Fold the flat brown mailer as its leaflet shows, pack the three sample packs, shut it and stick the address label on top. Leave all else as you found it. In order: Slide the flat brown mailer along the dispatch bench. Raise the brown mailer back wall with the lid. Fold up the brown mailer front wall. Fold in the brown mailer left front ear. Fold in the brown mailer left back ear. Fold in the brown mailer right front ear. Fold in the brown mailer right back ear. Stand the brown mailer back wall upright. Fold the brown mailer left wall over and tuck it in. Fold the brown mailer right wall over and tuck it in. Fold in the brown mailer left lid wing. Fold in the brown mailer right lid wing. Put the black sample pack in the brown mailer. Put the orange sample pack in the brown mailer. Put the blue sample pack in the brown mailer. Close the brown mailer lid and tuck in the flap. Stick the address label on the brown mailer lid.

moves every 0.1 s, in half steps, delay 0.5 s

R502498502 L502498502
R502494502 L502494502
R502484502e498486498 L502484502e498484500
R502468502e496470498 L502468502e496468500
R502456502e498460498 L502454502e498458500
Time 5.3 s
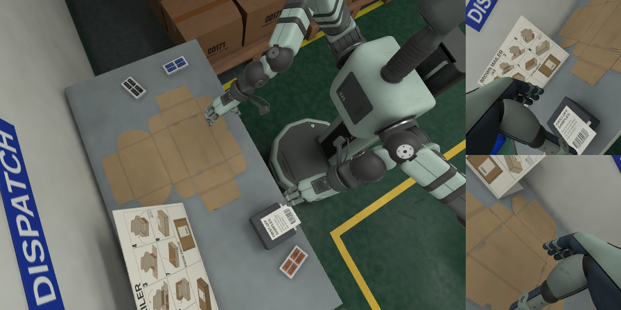C572 R498695345500600500406500465081t513490603i518589604m503590605r489590602e555626411 L553680283501600500594499534081t513510603i518411604m503411605r489410602e634635263

R502446504e502458498 L502446502e498454504
R502450502e502458498 L502450504e498456504
R502458502e498462498 L502458504e496460500
R502460502e498462498 L502460502e498460500
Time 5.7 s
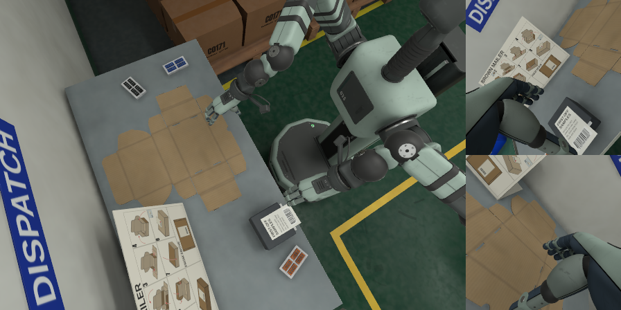C572 R498692344500600500406500465081t513490603i518589604m503590605r489590602e555625411 L553678283501600500594499534081t513510603i518411604m503411605r489410602e634633263

R500460502e498462498 L502460500e498460500
R502460502e498462498 L502460502e498460500
R502460502e496462498 L502460502e496460500
R502460502e496460498 L502458504e496458500
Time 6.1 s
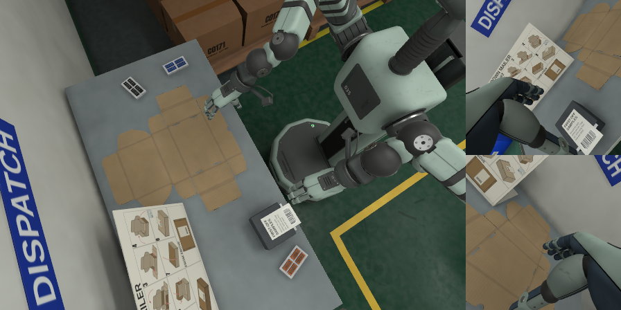C572 R499682345500600500406500465081t513490603i518589604m503590605r489590602e555616412 L553667283501600500594499534081t513510603i518411604m503411605r489410602e634624264

R502466504e494462498 L502466504e496460498
R502478504e494474498 L502478502e496472496
hold
hold
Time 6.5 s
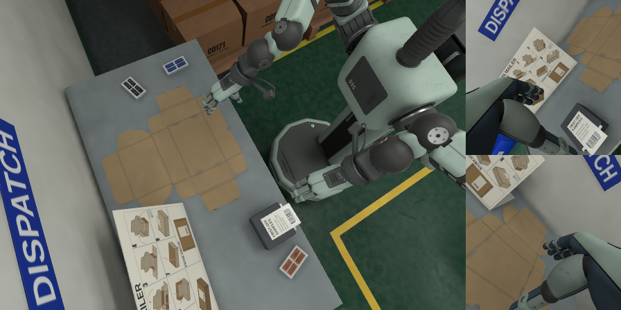C572 R498673344500600500406500465081t513490603i518589604m503590605r489590602e555607411 L553659283501600500594499534081t513510603i518411604m503411605r489410602e634615264

hold
hold
L502498504
R502498502 B500498501
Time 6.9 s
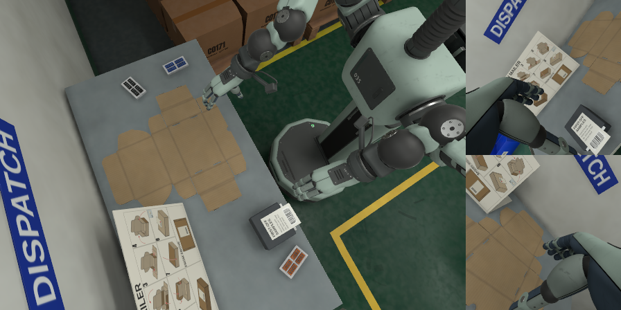C572 R498667345500600500406500465081t513490603i518589604m503590605r489590602e555599412 L553653283501600500594499534081t513510603i518411604m503411605r489410602e634607263

B501490503
B503477505
B505465508
B506455511
B506447513
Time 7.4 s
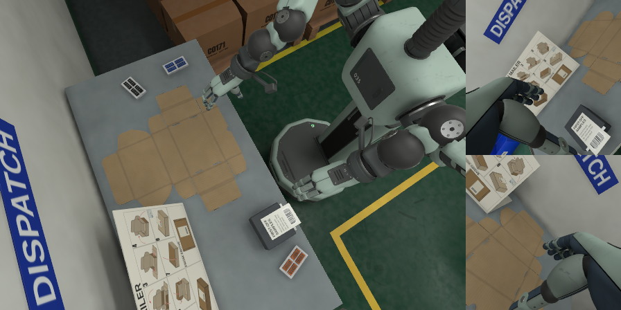C572 R498667345500600500406500465081t513490603i518589604m503590605r489590602e555599412 L553653283501600500594499534081t513510603i518411604m503411605r489410602e634607263

B507441515
B508437516
B508438516
B508441515
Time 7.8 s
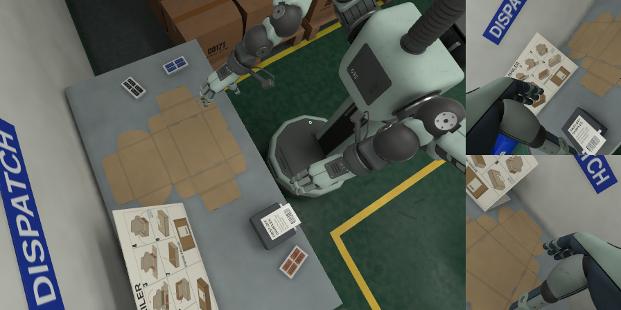C572 R495667349500600500407500464081t513490603i518589604m503590605r489590602e550599419 L551653289501600500593499536081t513510603i518411604m503411605r489410602e631607271

B507446514
B506452512
B505462509
B503473506
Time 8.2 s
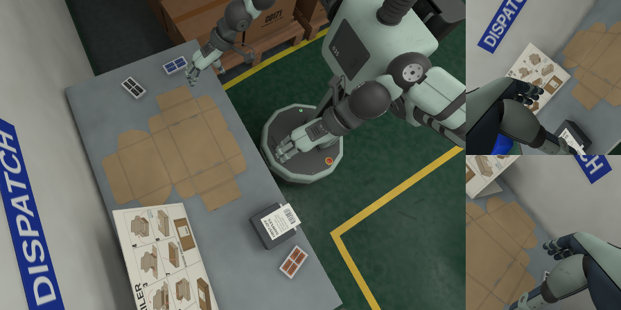C572 R484667367500600500408500460081t513490603i518589604m503590605r489590602e536599437 L542653309501600500592499540081t513510603i518411604m503411605r489410602e624607293

B501486503
hold
hold
hold
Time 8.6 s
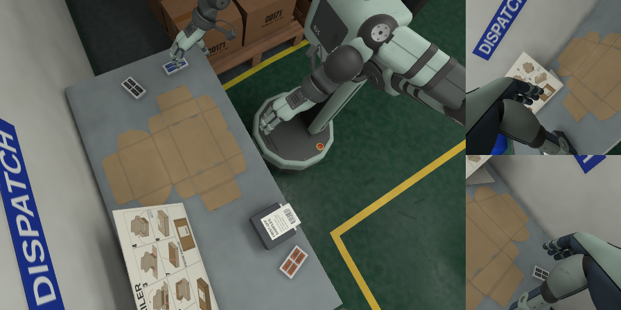C572 R473668382500600499410500456081t513490603i518589604m503590605r489590602e522599454 L533653327501600499590499544081t513510603i518411604m503411605r489410602e616607314

hold
hold
hold
hold
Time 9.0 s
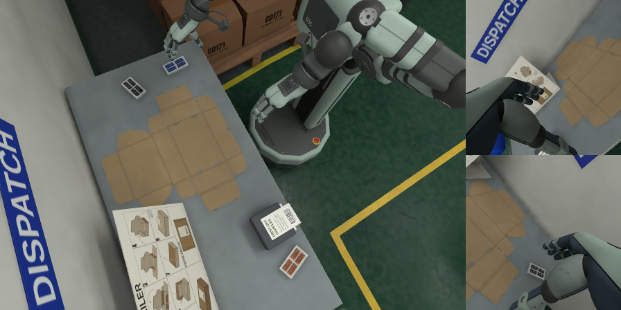C572 R469667387500600499411500455081t513490603i518589604m503590605r489590602e518599459 L530653332501600499589499545081t513510603i518411604m503411605r489410602e614607321

hold
hold
hold
R486522499498498504500t500502500i500499500r500498500 L479528486498502504500t500499500r500503500
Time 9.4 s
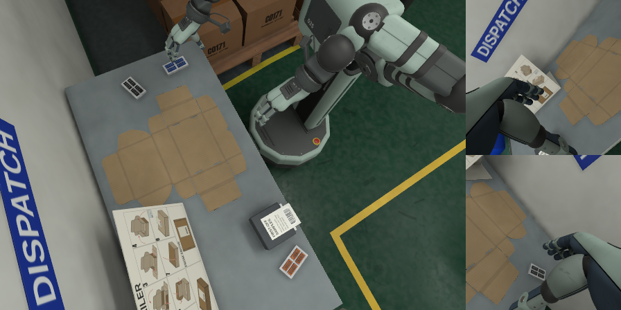C572 R470667386500600500411500455081t513490603i518589604m503590605r489590602e518599459 L531653331501600500589499545081t513510603i518411604m503411605r489410602e614607320

R468544493496496506500t500509502i500495501m500497500r500496500 L454558468497504508500t500492502i500504501m500502500r500505500
R459558489496496506500t500502501i500498501r500497500 L443574459497504508500t500499500i500501500m500501500r500501500
R457562486495496508500t500507501i500495501m500498500r500496500 L441576455497504508500t500498501i500503501m500505500r500502500
R459562489495496510500t500513502i500492502m500497501 L443576457495504510500t500497500i500505500m500505500r500504500
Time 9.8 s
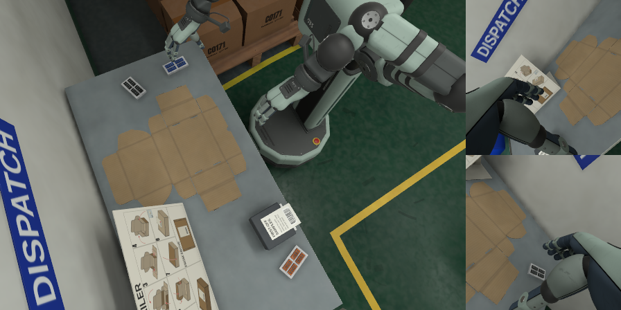C572 R470667386500600500411500455081t513490603i518589604m503590605r489590602e518599459 L531653331501600500589499545081t513510603i518411604m503411605r489410602e614607321

R459562491493496509500t500502500i500497500m500497500 L445574459495504512500t500494500i500507500m500505500r500505500
R461562491493494509500t500498499i500499499m500495500r500497500 L445572459495506512500m500505500r500505500
R459562491495494508500t500497499i500499499r500496500 L443574457497506512500t500496500i500504500m500505500r500505500
R457562488495496508500m500495500r500496500 L441576457497504510500t500496500i500504500m500505500r500505500
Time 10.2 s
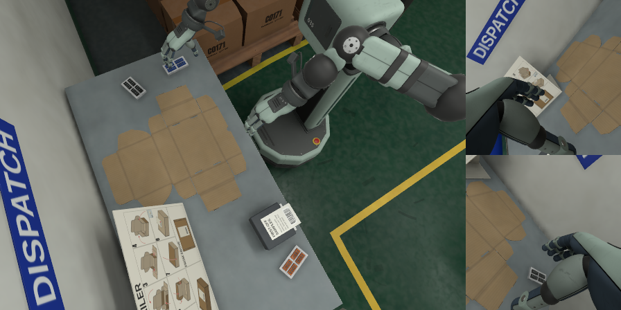C572 R464675384497600498412496453079t513495605i518586605m503587605r490586602e513603457 L523663325497600498590503543081t513506604i518414605m503412605r490414602e609612316

R457562486493496509500t500504501i500498501m500499500r500495500 L443576457495504510500t500495500i500505500m500505500r500505500e457552484
R459562489493496509500t500519500i500490501m500495500 L443574459495506512500t500495500i500505500m500505500r500505500
R459560491495494508500t500501500i500497500m500498500r500498500 L443574457497504512500t500495500i500505500m500505500r500505500
R459560489495494508500t500499499m500495500r500497500 L443574457497504512500t500495500i500504500m500505500r500505500
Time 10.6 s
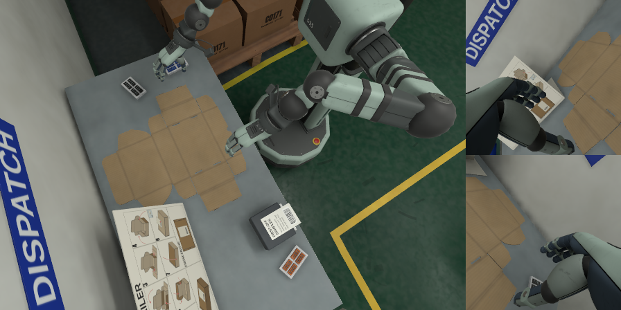C572 R454689381491599493414489450070t513500605i518581606m503584605r490583602e506612454 L510680316490599496591510539070t513502604i518420605m503418605r490418602e602620312

R459562489493496509500t500497499i500500499m500495500r500496500 L441574459495506510500t500494500i500504500m500501500r500505500
R459562489493496509500t500500499r500496500 L441574457495506510500t501481498i500511499m500505499r500505500
R459560489495494510500t500503500i500496500m500495500r500495500 L443574459497506512500t500498500i500503500m500503500r500502500
R459560489495494510500t500504500m500498500 L443574459497504512500t500499500i500503500m500505500r500504500
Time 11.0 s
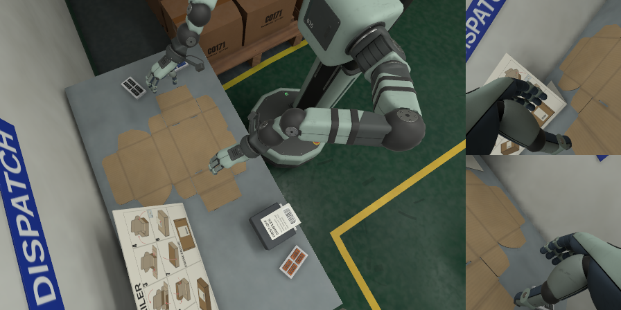C572 R444703378485598489416482448061t513504606i518577606m503580605r490578602e501623449 L497697306484598494592517536059t513497604i518425605m504424605r490424602e594631308

R459560489493496507500t501515499i500492500m500496499r500496500 L443572459495504510500t499502501i500502501m500505501r500505500
R463554489493496507500t500500499i500499500m500499500r500499500 L447568464495504510500t500498500r500505500
R468548493495496508500t499500500i500498500m500497500r500498500 L453562466497504510500i500503500m500505500
R480530496t499497500 L468538479497504508500t500491499i500505499m500503499r500502500
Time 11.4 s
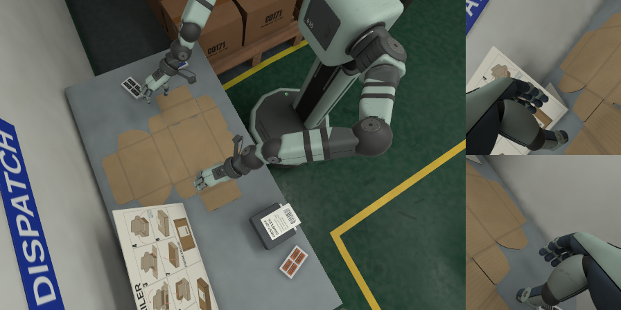C572 R435717375479597485420475446056t513506605i518574605m503574605r490574602e497637445 L485714296477597492592524532045t513488604i518432605m504428605r490431602e583642309

Rm500498500 L488512497t500501500i500501500m500501500r500501500
R504496502498500502500 L502496504500500502500t500501500i500499500m500501500
hold
hold
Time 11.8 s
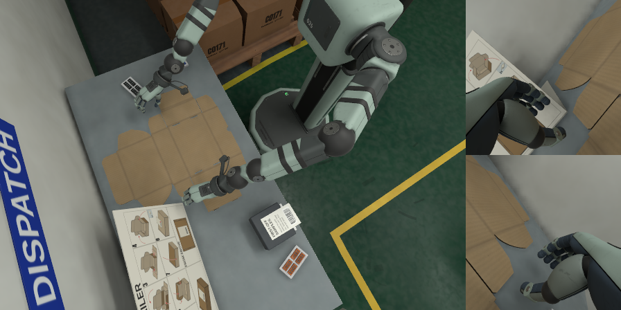C572 R425730371475595481423468444042t513514604i518568606m504570605r490570602e496654440 L472731286471595490591531529037t513485605i517437606m504434606r490436602e570658314

hold
R502500504
R504498506 L502496506
hold
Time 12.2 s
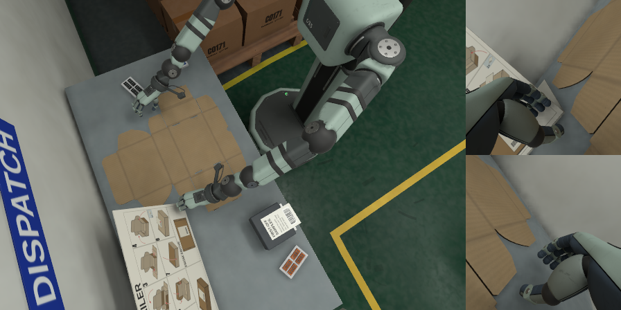C572 R422734370473594480425466444044t512511604i518568606m504568605r490568602e496660439 L468736283467594490590534527032t513483604i517439605m504437605r490437602e565667319

hold
hold
hold
R504506506 L505506506
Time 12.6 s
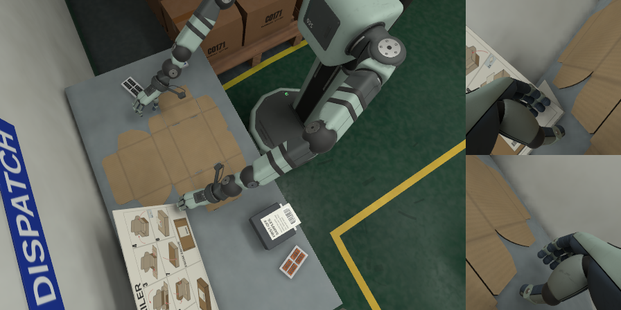C572 R422735370473594479425466444044t512511604i518568606m504568605r490568602e496660439 L468736283467594490590534527033t513484604i517438605m504438605r490437602e565667319

R505514510 L507518511
R505518512 L507524513
R505514510 L507526515
R503508508 L505520510
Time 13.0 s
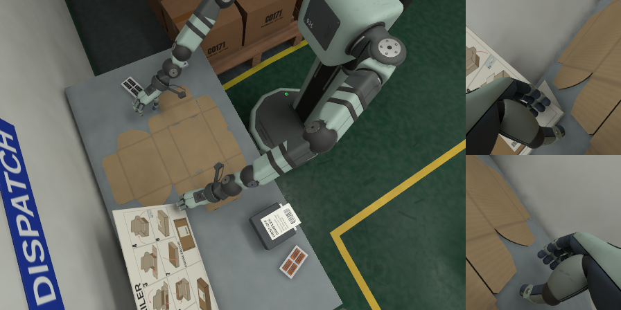C572 R422734371473594479425466444044t512511604i518568606m504568605r490568602e496660439 L468736283467594490590534527033t513484604i517438605m504438605r490437602e565666319

L505514506
hold
hold
Lt500504501
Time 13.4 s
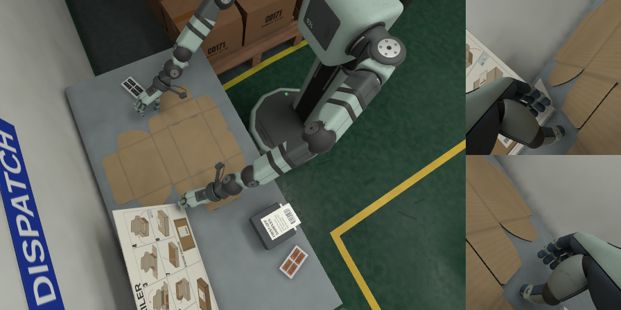C572 R423738372473594480424466444044t512511604i518568606m504568605r490568602e496662440 L469740285467594490590534527033t513484604i517438605m504438605r490437602e565668319

R502502500
R502504500 Lt500505502
R500504500 L502510506
L502508506
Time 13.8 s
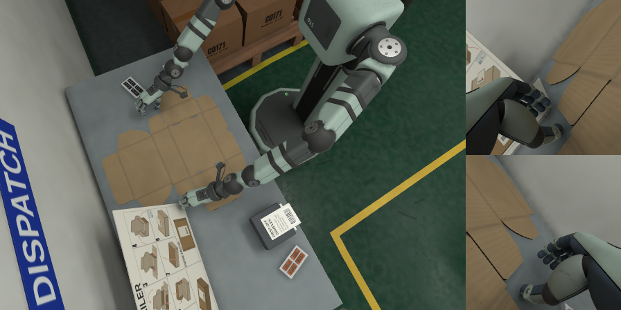C572 R423738373472594479425466444044t512511604i518568606m504568605r490568602e496662440 L469741285467594490590535527031t512481604i517438605m504438605r490437602e564670320

R500504502 L502510504t501506501
hold
R502504502
Lt501506500
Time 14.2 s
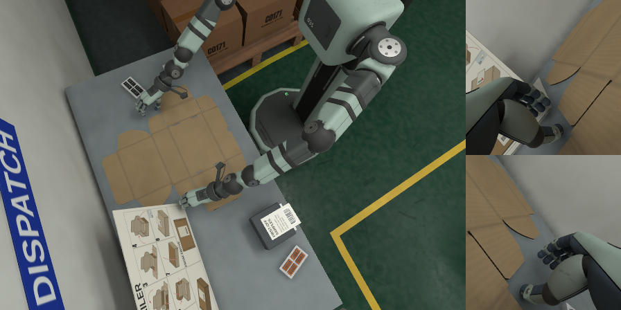C572 R423739373473594479425466444044t512511604i518568606m504568605r490568602e496663440 L469741285467594490590534527031t512481604i517438605m504438605r490437602e564670320

Rt500500501 Lt502507500
R504502502 L503508508
R508502505 L505506514
R512500505 L507502519t502508501
R517500507t501499500 L508500523
R523498514t501497500 L516498525t503508501
R528498520 L526500526
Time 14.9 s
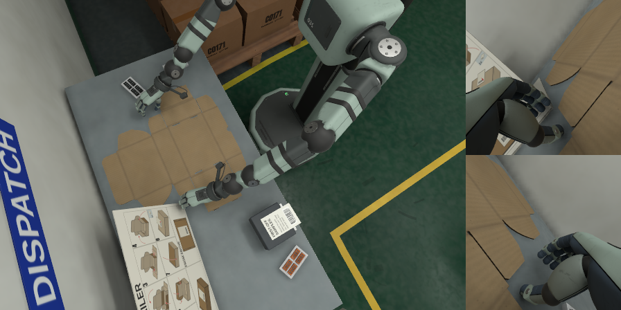C572 R423739373473594479424466444045t512511604i518568606m504568605r490568602e496663439 L469741285467594490590534527032t512482604i517438605m504438605r490437602e564670320

R532498525t501496500 L534500527t503507501
R536500527t501496500 L538502529t503506501
R540500531t501495500 L544502532
R545500534 L547502536t502505500
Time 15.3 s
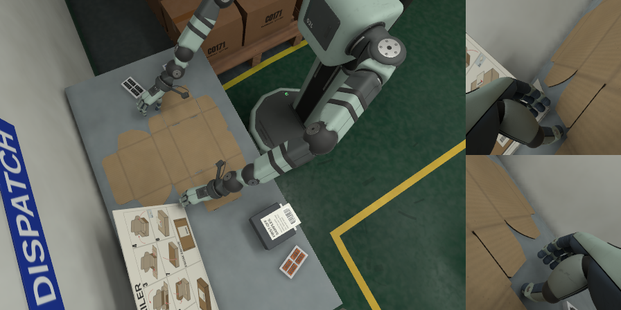C572 R425739373473594480425466444042t512514605i518568606m504568605r490568602e496660441 L469741288467594490590534527033t512483604i517438605m504438605r490437602e566667318

R549500536 L549504538t502505500
R549502536 L551504538t501504500
R547502536 L551502538e534494483
R549502536 L551502538e534498483
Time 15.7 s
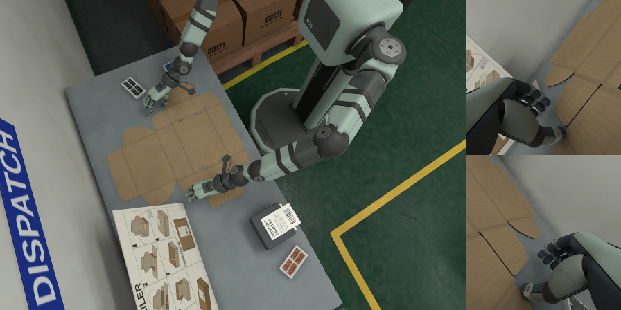C572 R431739378472594479425465444043t513513605i518568606m504568605r490568602e494654445 L475740293467594490590534527035t513485605i517438605m504438605r490437602e571662314

R547500536 L551502536t501504500
R547500534t500496500 L549502536t500504500
R542500531 L544502532
R536502527 L538502529
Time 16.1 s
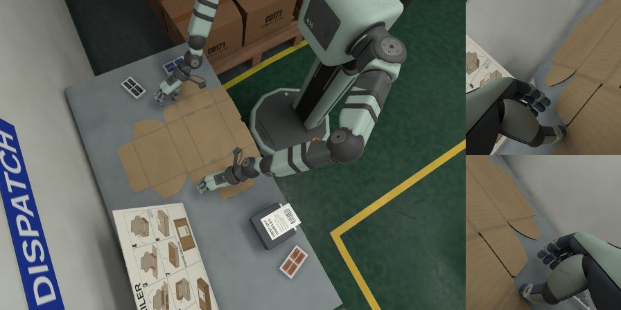C572 R441739385472594479425465444044t513511605i518568606m504568605r490568602e493647450 L485740300467594490590534527034t514484605i517438605m504438605r490437602e579658309

R530502523 L532502525
R526500520 L528504522
R517500515t500497500 L521502514
R507500507
